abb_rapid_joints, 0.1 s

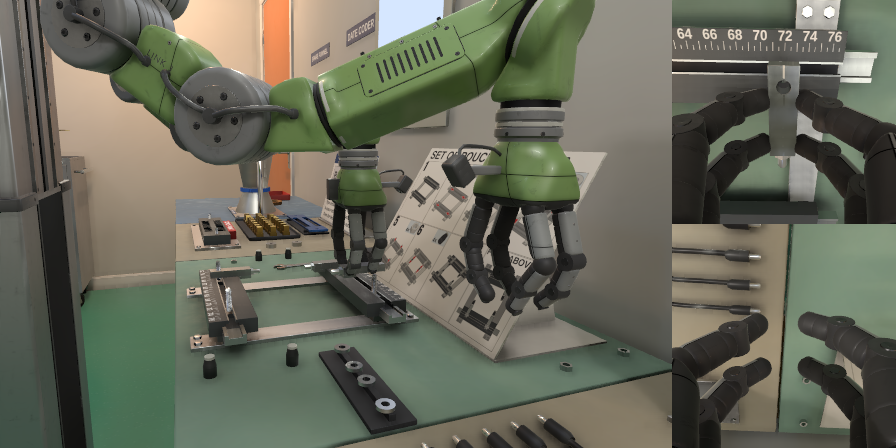R joints 32 -11 54 69 59 -147 -68, 427 -414 128, 0 0 -100, -9 100 0, 20, tips 18 -18 146, 18 18 146, -18 18 147, -18 -18 147. L joints -48 -6 52 57 133 129 -88, 375 -129 88, 2 0 -100, -1 -100 0, 14, tips 18 14 146, 18 -16 146, -18 -15 146, -18 14 146. Torso joints 775. Base. Camera 114 -759 273, 33 93 -18, 94 -33 1
T_ROB_R: MoveAbsJ [31.9,-10.6,54.0,68.8,59.1,-146.7,-67.7], vmax, fine, tool0;
T_ROB_R: g_MoveTo 19.6;
T_ROB_R: Set_thumb [18.4,-18.0,146.2];
T_ROB_R: Set_index [18.4,17.6,146.1];
T_ROB_R: Set_middle [-18.4,17.9,146.5];
T_ROB_R: Set_ring [-18.4,-17.8,146.6];
T_ROB_L: MoveAbsJ [-48.2,-5.7,51.9,57.3,133.3,128.7,-88.5], vmax, fine, tool0;
T_ROB_L: g_MoveTo 13.6;
T_ROB_L: Set_thumb [18.4,13.9,145.7];
T_ROB_L: Set_index [18.4,-15.7,146.0];
T_ROB_L: Set_middle [-18.4,-15.4,145.7];
T_ROB_L: Set_ring [-18.4,14.3,145.8];
Set_torso [775.1];
Set_base [0.0,0.0,0.0];

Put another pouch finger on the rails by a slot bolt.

T_ROB_R: Set_thumb [18.4,-18.2,146.1];
T_ROB_R: Set_index [18.4,17.7,146.1];
T_ROB_R: Set_middle [-18.4,17.2,146.4];
T_ROB_R: Set_ring [-18.4,-17.9,146.5];
T_ROB_L: MoveAbsJ [-48.1,-5.3,50.9,57.3,134.1,127.5,-87.8], vmax, fine, tool0;
T_ROB_L: g_MoveTo 0.3;
T_ROB_L: Set_thumb [18.4,-6.3,135.3];
T_ROB_L: Set_index [18.4,15.5,129.4];
T_ROB_L: Set_middle [-18.4,15.0,129.2];
T_ROB_L: Set_ring [-18.4,-15.9,129.3];
Set_base [0.1,0.0,0.0];
